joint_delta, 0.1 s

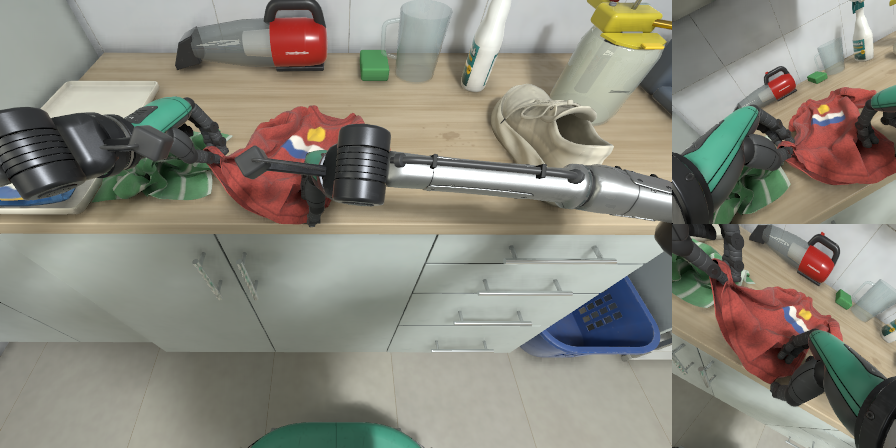R joints 78 31 -86 116 35 -75 88, 464 40 899, 2 21 -98, 100 8 4, 39, tips 15 20 124, 24 74 125, 6 74 125, -10 41 66, -22 40 59. L joints 70 79 -74 130 33 -38 72, 509 183 971, 33 -30 -89, -92 10 -37, 0, tips 15 -41 123, 24 -53 125, 5 -52 124, -10 -43 56, -22 -42 51. Torso joints 247. Base. Head 0 46. Camera 132 0 1292, 60 0 -80, 0 -100 0

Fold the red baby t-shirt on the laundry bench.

R508499495496511505498501t500500500i500500500m500500500r500500500l500500500 Lt501484494i497509496m500507496r500500500l500500500 B500500500
